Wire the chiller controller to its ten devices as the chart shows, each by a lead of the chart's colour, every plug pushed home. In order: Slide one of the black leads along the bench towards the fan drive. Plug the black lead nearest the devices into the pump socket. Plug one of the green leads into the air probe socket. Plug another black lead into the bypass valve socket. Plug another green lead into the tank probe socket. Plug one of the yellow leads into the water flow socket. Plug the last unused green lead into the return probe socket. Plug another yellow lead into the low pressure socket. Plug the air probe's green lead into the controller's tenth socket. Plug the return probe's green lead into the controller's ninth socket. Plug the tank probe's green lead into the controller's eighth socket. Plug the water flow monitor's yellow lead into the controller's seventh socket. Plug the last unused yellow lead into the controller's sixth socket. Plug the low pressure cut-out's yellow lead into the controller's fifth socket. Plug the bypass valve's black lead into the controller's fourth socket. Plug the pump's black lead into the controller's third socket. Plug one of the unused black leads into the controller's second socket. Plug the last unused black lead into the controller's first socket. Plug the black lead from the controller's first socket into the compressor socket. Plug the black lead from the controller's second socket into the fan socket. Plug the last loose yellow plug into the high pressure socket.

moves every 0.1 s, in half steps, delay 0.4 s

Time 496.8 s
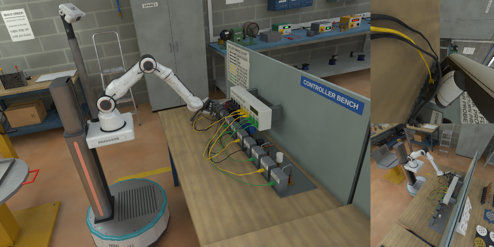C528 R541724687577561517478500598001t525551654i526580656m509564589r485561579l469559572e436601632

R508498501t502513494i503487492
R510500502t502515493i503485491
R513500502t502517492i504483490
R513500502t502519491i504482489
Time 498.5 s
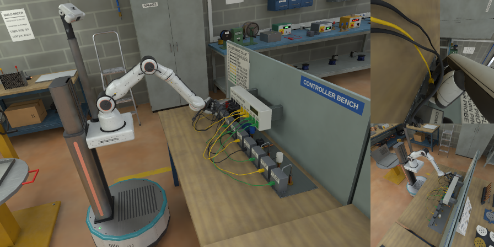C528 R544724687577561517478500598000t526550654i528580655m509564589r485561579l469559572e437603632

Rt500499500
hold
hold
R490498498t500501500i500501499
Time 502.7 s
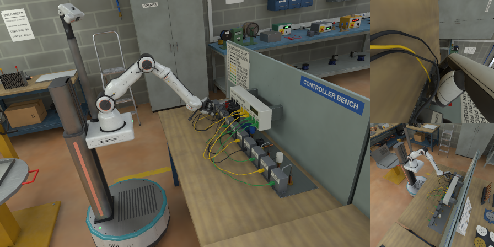C528 R537724686575563517478500598000t526555654i526576657m509564589r486561580l469559572e435599632

Rt501497500i500502500
R500498500t500497500i499503500
Rt500497500i499504501
Rt500496500i499509500m500498504r500497504l501498505
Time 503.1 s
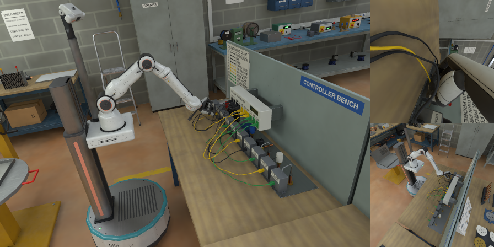C528 R537724686576563517479500598000t525555654i526576657m509564589r485561580l469559572e435598632

Rt499498501i499509500m500499505r500498504l500498505
Rm500499511r500497509l501498508
Ri500501500m500499510r500499506l501499506
R496494498i500498500m500500504r500500505l500500504
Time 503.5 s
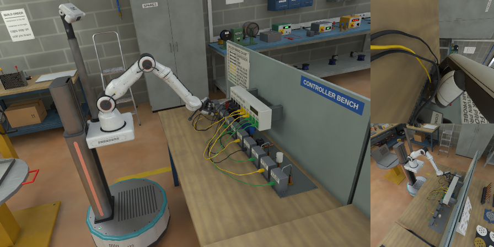C528 R538724686576563517479500598000t525551654i526579657m509564589r486561580l469559572e435599632

R490486498i500497500m500500503r500500503l500500502
R483476496m500500503r500500503l500500502
R479466494m500500503
R468464496m500500503r500499502l501500502
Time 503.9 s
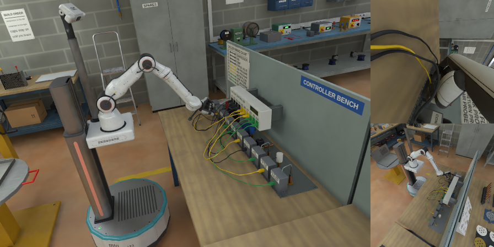C528 R538724686576563517479500598003t524550655i525587657m509561601r486558589l469556581e435598632

R455462500r500499502l501499501
R439460503t500493500i499505500l501499501
R423452506t500488501i499511500
R415446506t499484501i498515500
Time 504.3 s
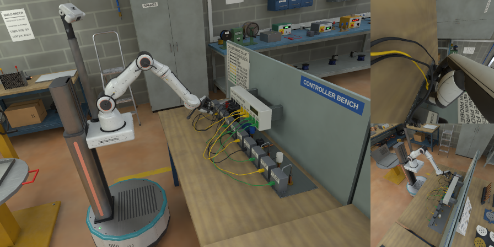C528 R534718685576563517479500598002t524550655i525585657m509561603r486558592l469556583e430592631

R410442504500500503500t498487502i498513501
R413440501i499507501
R415436500498500504500
R416434499t500499500
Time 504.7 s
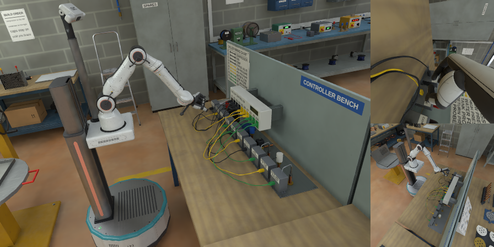C528 R520709687576563517479500598014t524541655i524592657m509561605r486557594l470555584e418580631

R418434497
R424440495500500500500
R434448497
R451462498500500500500
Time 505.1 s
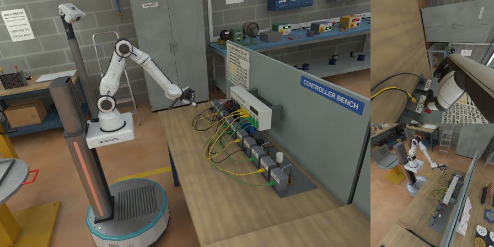C528 R501695687575564516479500598029t522531657i523602658m509561605r486557594l470555584e398568628

R470474499
R486486499500498500500
hold
R499500498
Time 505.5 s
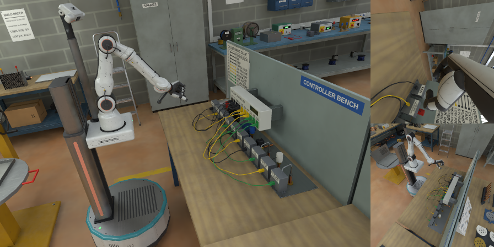C528 R486683687576563516479500598030t523531657i523602658m509561605r486557594l470555584e379562624

hold
hold
hold
hold
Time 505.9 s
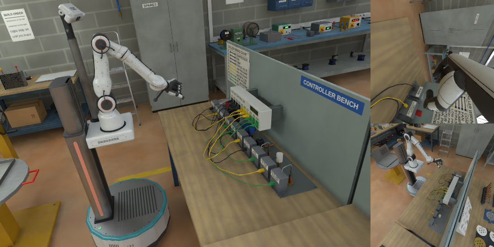C528 R483681687576563517478500598030t523531657i523602658m509561605r486557594l470555584e376561623

hold
hold
hold
hold
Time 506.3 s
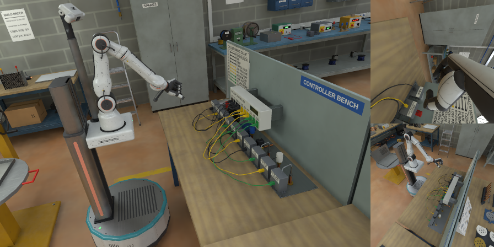C528 R483681687576563517478500598030t523531657i523602658m509561605r486557594l470555584e377561623

hold
hold
hold
hold
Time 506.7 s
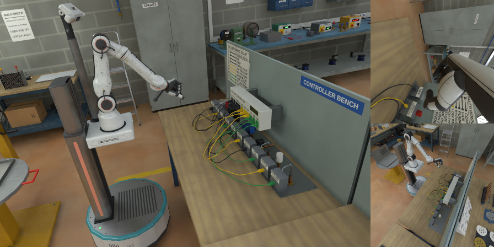C528 R483681687576563517478500598030t523531657i523602658m509561605r486557594l470555584e377562623

done
